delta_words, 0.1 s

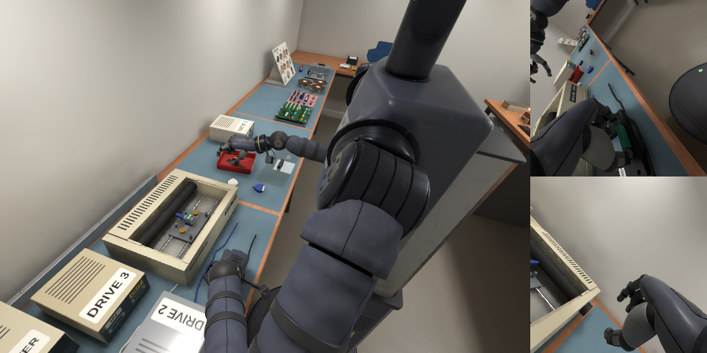R -98 585 804, -56 82 11, -83 -56 -2, 32, tips 15 14 124, 15 79 125, 6 43 74, -10 41 66, -21 39 59. L -24 733 396, -17 98 6, -32 0 -95, 27, tips 15 -18 124, 15 -75 126, 6 -44 74, -10 -40 66, -21 -39 59. Base. Camera 764, 6 63 77, 100 -10 0

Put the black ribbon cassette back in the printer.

R right 0 open 1t500500500m500500499r500500500l500500500 L down 1 tipaway 0 close 15t501491499i501510498m500500499r500500498l501500499 B500500500
